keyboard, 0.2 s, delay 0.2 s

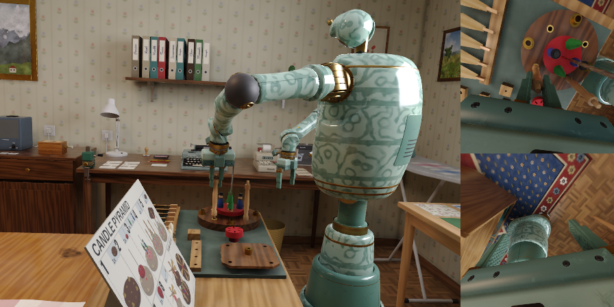R 277 398 1726, -1 100 0, 62 1 78, 110. L -35 313 1311, -4 99 17, 98 1 20, 19. Base. Camera 483, 1 15 99, 100 -5 0

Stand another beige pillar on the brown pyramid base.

L> a1 f4 x19
